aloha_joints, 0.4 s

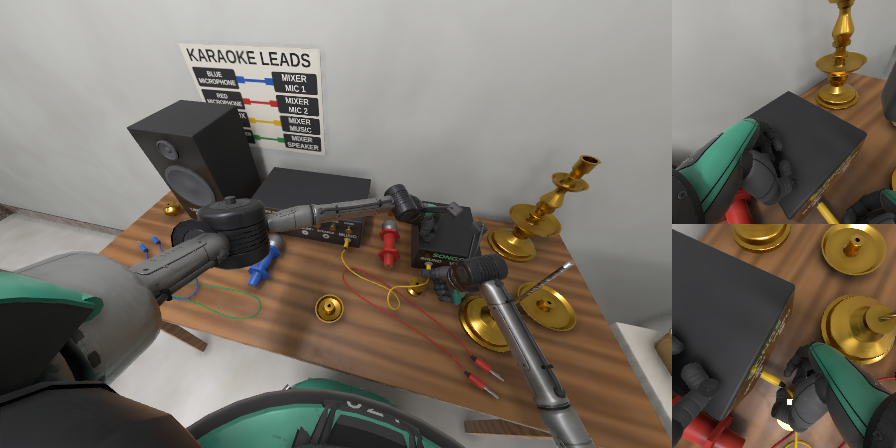R joints 7 20 -21 107 14 -85 122, 456 -146 28, 32 61 -72, 10 -78 -62, 9, tips 17 30 106, 18 64 108, 7 43 74, -10 40 66, -21 39 60. L joints 64 8 -82 65 49 -39 53, 555 -143 91, -10 -37 -92, -95 32 -3, 6, tips 20 -33 101, 18 -65 103, 6 -44 71, -10 -41 63, -22 -39 57. Torso joints 319. Base. Head 14 45. Camera 98 21 594, 65 17 -74, 24 -97 -1
[1.123, 0.135, -1.425, 1.129, 0.862, -0.684, 0.921, 0.06, 0.020, -0.033, 0.101, 0.018, -0.065, 0.103, 0.006, -0.044, 0.071, -0.010, -0.041, 0.063, -0.022, -0.039, 0.057, 0.121, 0.353, -0.361, 1.860, 0.246, -1.483, 2.128, 0.09, 0.017, 0.030, 0.106, 0.018, 0.064, 0.108, 0.007, 0.043, 0.074, -0.010, 0.040, 0.066, -0.021, 0.039, 0.060, 0.319, 0.000, 0.000, 0.000, 0.244, 0.786]

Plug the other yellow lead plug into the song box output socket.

[1.099, 0.116, -1.441, 1.081, 0.870, -0.667, 0.902, 0.14, 0.017, -0.027, 0.106, 0.017, -0.067, 0.107, 0.006, -0.044, 0.071, -0.010, -0.041, 0.063, -0.021, -0.039, 0.057, 0.086, 0.365, -0.356, 1.899, 0.247, -1.487, 2.135, 0.00, 0.017, 0.035, 0.106, 0.019, 0.056, 0.108, 0.007, 0.043, 0.075, -0.010, 0.040, 0.066, -0.021, 0.039, 0.060, 0.318, 0.000, 0.000, 0.000, 0.245, 0.785]
